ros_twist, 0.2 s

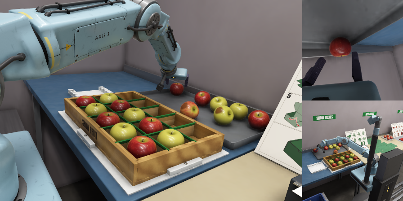R 784 398 72, 51 46 -73, -67 74 0, 72. Base. Camera 106 -357 299, 58 75 -30, 80 -59 8

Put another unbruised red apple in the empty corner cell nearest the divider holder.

twist: {linear: {x: 0.022, y: 0.019, z: -0.031}, angular: {x: 0.00, y: 0.00, z: 0.00}}
gripper: {position: 0.072}
cmd_vel: {linear: {x: 0.000, y: 0.000}, angular: {z: 0.00}}
